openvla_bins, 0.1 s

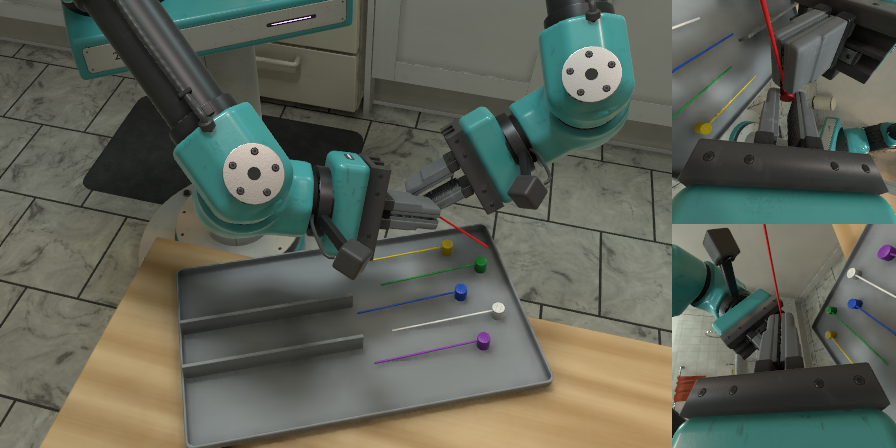R 88 -12 701, 96 9 25, -17 93 32, 1. L 93 -32 744, -85 48 21, -52 -81 -26, 13. Camera 659, 0 -65 -76

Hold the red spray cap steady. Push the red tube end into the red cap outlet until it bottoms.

128 128 128 128 128 128 38 128 128 128 128 128 128 0
